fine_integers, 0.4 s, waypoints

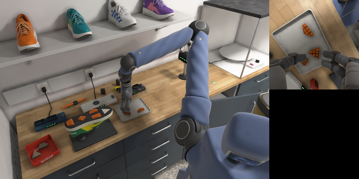R 312 -642 835, 0 0 -100, 33 94 0, 43, tips 0 -33 159, 15 32 160, -15 32 161. Base. Camera 415 305 1680, -13 -79 -59, -98 19 -4
31232,-64187,83480,5273,30949,13,4261,0,-3329,15864,1517,3181,15982,-1517,3183,16063,0,0,0

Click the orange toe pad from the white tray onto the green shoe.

31713,-64226,80014,5037,30961,102,4252,0,-3323,15866,1517,3189,15974,-1517,3191,16055,4,2,0
